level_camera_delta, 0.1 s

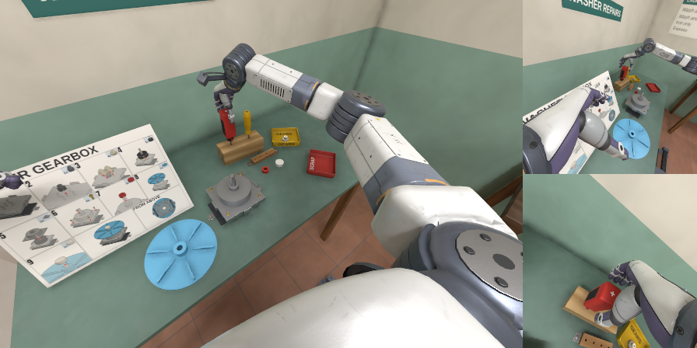R -129 386 637, -2 100 -2, -55 1 83, 73, tips 15 2 125, 21 91 126, 3 91 125, -12 91 122, -27 92 108. L -448 271 168, 74 68 2, -3 7 -100, 96, tips 15 12 123, 21 -106 124, 4 -106 125, -13 -107 122, -28 -104 102. Base. Head -28 48. Camera 600, 0 74 67, 100 0 0

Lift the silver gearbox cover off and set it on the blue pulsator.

R500467500500500500499t500500500i500499500m500500500r500501500l499501500 L500500500t500500500 B500500500 E501500
